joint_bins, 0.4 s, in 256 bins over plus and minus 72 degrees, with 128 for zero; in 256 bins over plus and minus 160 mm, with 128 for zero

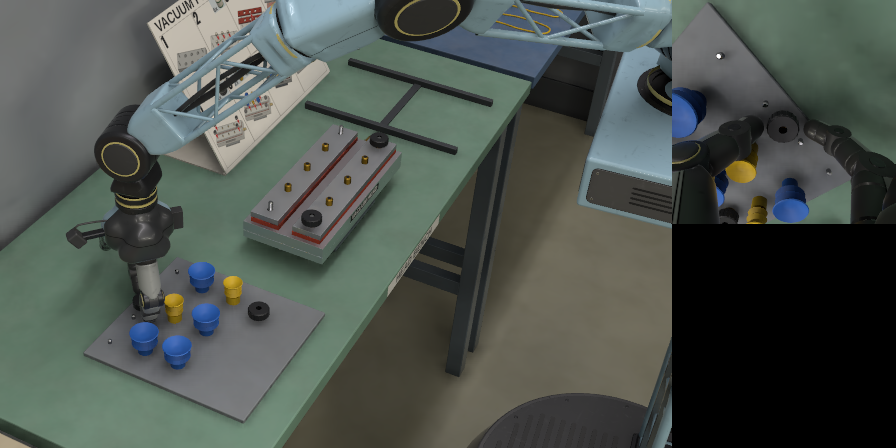R joints -47 69 -29 74 38 47 55, 758 408 23, 0 1 -100, 67 -74 -1, 40, tips 0 -33 176, 30 125 157, 0 31 178, -30 125 157. Torso joints 662. Base. Camera 105 1472 1144, 25 -75 -62, -93 -35 5

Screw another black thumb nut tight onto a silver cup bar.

128 128 128 128 128 128 128 49 128 132 128 128 128 128 128 124 128 128 128 128 128 128 128 128
